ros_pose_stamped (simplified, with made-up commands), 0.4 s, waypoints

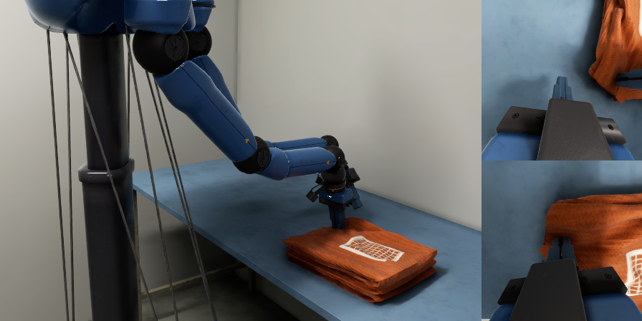R 532 192 854, 17 12 -98, 70 -71 3, 8. L 611 320 874, 43 -44 -79, -72 -70 0, 0. Base. Camera 299 -1233 1435, -5 96 -26, 100 5 1
right_pose: {position: {x: 0.5323, y: 0.1922, z: 0.8544}, orientation: {x: -0.920, y: -0.377, z: -0.100, w: 0.026}}
right_gripper: {position: 0.0078}
left_pose: {position: {x: 0.6108, y: 0.3205, z: 0.8737}, orientation: {x: 0.871, y: -0.366, z: 0.301, w: 0.128}}
left_gripper: {position: 0.0000}
base: {forward: 0.0000, left: 0.0000, turn_left: 0.000}

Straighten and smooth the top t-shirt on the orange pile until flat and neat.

right_pose: {position: {x: 0.5191, y: 0.1986, z: 0.8627}, orientation: {x: -0.921, y: -0.378, z: -0.090, w: -0.034}}
right_gripper: {position: 0.0387}
left_pose: {position: {x: 0.6107, y: 0.3205, z: 0.8738}, orientation: {x: 0.871, y: -0.366, z: 0.301, w: 0.128}}
base: {forward: 0.0000, left: -0.0002, turn_left: 0.000}
